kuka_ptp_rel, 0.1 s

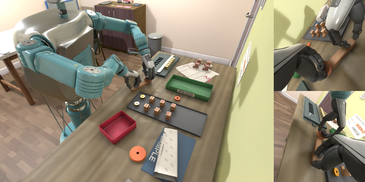R joints 97 21 -109 121 -144 62 -103, 422 24 30, 2 1 -100, 76 65 2, 18, tips 15 30 125, 24 63 126, 7 62 125. L joints 73 48 -74 117 55 -60 26, 495 123 45, -1 1 -100, -73 69 1, 30, tips 14 -25 124, 23 -70 126, 6 -69 125. Torso joints 219. Base. Camera 658 -720 623, -21 75 -63, 97 25 -3

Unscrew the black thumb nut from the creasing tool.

R: PTP_REL {A1 -0.04, A2 -0.03, A3 -0.01, A4 0.01, A5 -0.05, A6 0.04, A7 0.04}
R: GRIP(20.1)
L: PTP_REL {A1 2.23, A2 -0.45, A3 -1.92, A4 -3.96, A5 10.73, A6 1.36, A7 -15.65}
L: GRIP(33.5)
L: SET_index({index_x 0.2, index_y 0.9, index_z 0.0})
